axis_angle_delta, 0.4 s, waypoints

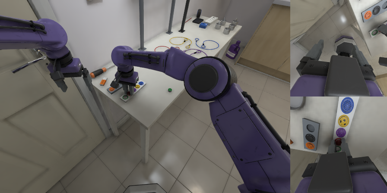R 585 43 27, 3 -1 -100, -35 -94 0, 20. L 521 244 139, 0 0 -100, 0 -100 0, 94. Camera 127 -5 526, 64 -5 -77, -7 -100 0

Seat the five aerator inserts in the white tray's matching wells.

right position: 0.0 0.0 -0.4; gripper: 1.4
left position: 0.0 0.0 0.0
